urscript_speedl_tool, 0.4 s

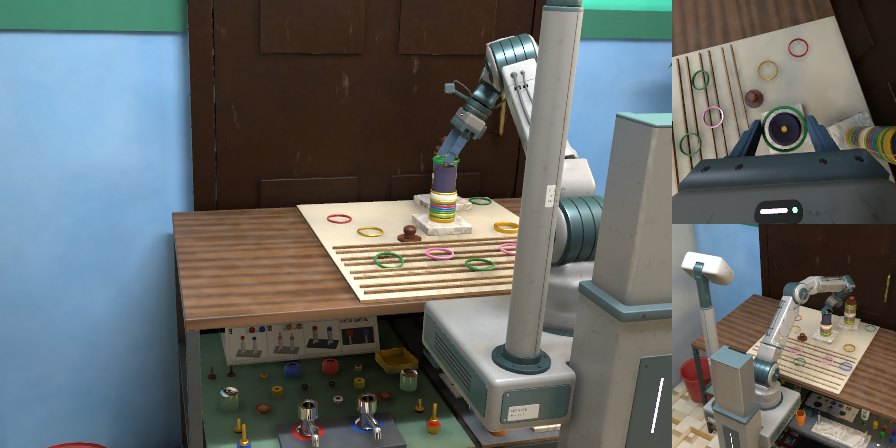R 287 401 1807, -50 87 -3, -7 -1 100, 64. Base. Camera 599, 1 31 95, 100 -3 0

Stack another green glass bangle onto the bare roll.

speedl(in_tool([-0.005, -0.002, 0.010, 0.00, 0.00, 0.00]), a=5)
rq_move(120)
set_base([0.000, 0.000, 0.000])
